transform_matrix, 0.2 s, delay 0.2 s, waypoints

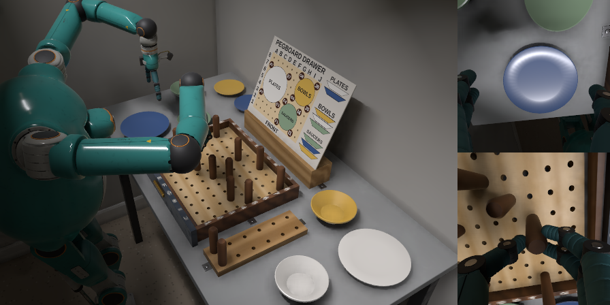R 429 -70 134, -2 -2 -100, -100 -6 2, 15, tips 0 -16 145, 12 17 146, -12 16 147. L 374 316 166, 0 0 -100, 0 -100 0, 126, tips 0 75 145, 12 -74 147, -12 -74 147. Base. Camera 199 -1130 974, 24 74 -62, 95 -32 -2
right matrix: 0.058 -0.998 -0.021 0.429 -0.998 -0.057 -0.018 -0.070 0.017 0.022 -1.000 0.134; gripper: 0.015; thumb: 0.000 -0.016 0.145; index: 0.012 0.017 0.146; middle: -0.012 0.016 0.147
left matrix: 1.000 0.002 0.001 0.374 0.002 -1.000 0.002 0.316 0.001 -0.002 -1.000 0.166; gripper: 0.126; thumb: 0.000 0.075 0.145; index: 0.012 -0.074 0.147; middle: -0.012 -0.074 0.147
base: 0.000 0.000 0.000

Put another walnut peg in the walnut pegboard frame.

right matrix: 0.058 -0.997 -0.047 0.430 -0.998 -0.057 -0.028 -0.070 0.025 0.049 -0.998 0.132; gripper: 0.000; thumb: 0.000 0.002 0.137; index: 0.012 0.003 0.141; middle: -0.012 0.002 0.142
left matrix: 1.000 0.002 0.001 0.374 0.002 -1.000 0.002 0.315 0.001 -0.002 -1.000 0.166
